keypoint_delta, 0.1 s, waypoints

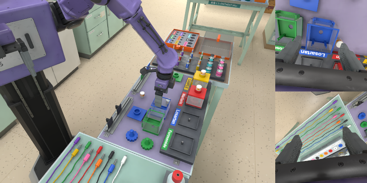R -315 294 368, 0 100 0, 76 0 65, 94. L 109 602 620, 0 100 0, 40 0 92, 86. Base. Camera 704, 0 68 74, 100 0 0

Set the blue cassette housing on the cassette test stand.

R501500501 L500534500 B500500500
